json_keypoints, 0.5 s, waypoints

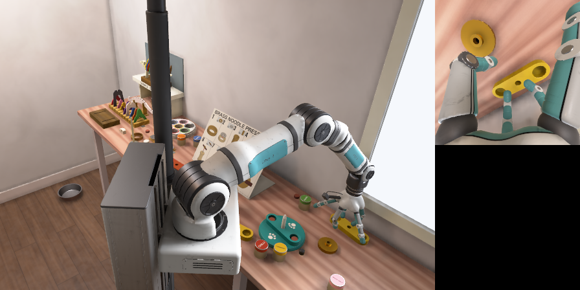R 612 331 73, -5 -3 -100, 82 57 -6, 69, tips 0 -42 146, 112 -37 129, 25 34 147, -25 34 146, -113 -37 129. Base. Camera 93 -645 1004, 1 85 -52, 100 1 4
{"arm": {"points": [617.5, 335.0, 192.7, 575.1, 305.7, 75.6, 648.3, 356.2, 70.3], "thumb": [0.0, -42.4, 146.4], "index": [112.4, -36.6, 129.2], "middle": [25.1, 34.4, 146.7], "ring": [-25.1, 34.4, 146.3], "little": [-113.0, -36.5, 128.8]}, "base": [0.0, 0.0, 0.000]}

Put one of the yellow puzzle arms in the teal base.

{"arm": {"points": [630.6, 338.3, 160.8, 583.8, 305.5, 46.2, 657.1, 356.0, 36.7], "thumb": [0.0, -43.2, 146.4], "index": [112.0, -36.5, 130.2], "middle": [25.3, 34.7, 146.7], "ring": [-24.6, 34.2, 146.8], "little": [-112.7, -36.8, 128.9]}, "base": [-0.1, 0.2, 0.000]}
